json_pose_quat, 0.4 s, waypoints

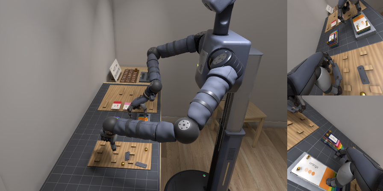R 459 -18 88, 0 0 -100, 100 -4 0, 67, tips 15 5 125, 24 88 126, 6 88 125, -10 40 66, -22 39 59. L 570 251 82, 0 1 -100, -36 93 1, 32, tips 15 -14 111, 15 -79 111, 6 -43 68, -10 -41 60, -22 -41 54. Base. Camera 390 1066 802, 3 -88 -47, -100 -3 0
{"right": {"position": [0.459, -0.018, 0.088], "rotation": [0.000, 0.722, 0.692, -0.002], "gripper": 0.067, "thumb": [0.015, 0.005, 0.125], "index": [0.024, 0.088, 0.126], "middle": [0.006, 0.088, 0.125], "ring": [-0.010, 0.040, 0.066], "little": [-0.022, 0.039, 0.059]}, "left": {"position": [0.570, 0.251, 0.082], "rotation": [0.001, -0.181, 0.983, 0.006], "gripper": 0.032, "thumb": [0.015, -0.014, 0.111], "index": [0.015, -0.079, 0.111], "middle": [0.006, -0.043, 0.068], "ring": [-0.010, -0.041, 0.060], "little": [-0.022, -0.041, 0.054]}, "base": [0.000, 0.000, 0.000]}

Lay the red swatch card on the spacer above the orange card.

{"right": {"position": [0.509, -0.089, 0.086], "rotation": [-0.001, 0.723, 0.691, -0.002], "thumb": [0.015, 0.006, 0.125], "index": [0.024, 0.087, 0.125], "middle": [0.006, 0.087, 0.125], "little": [-0.021, 0.040, 0.058]}, "left": {"position": [0.518, 0.184, 0.096], "rotation": [-0.002, -0.416, 0.909, 0.003], "gripper": 0.029, "thumb": [0.015, -0.016, 0.110], "index": [0.015, -0.077, 0.111], "middle": [0.006, -0.043, 0.069], "ring": [-0.010, -0.042, 0.060], "little": [-0.021, -0.041, 0.054]}, "base": [0.000, 0.000, -0.001]}
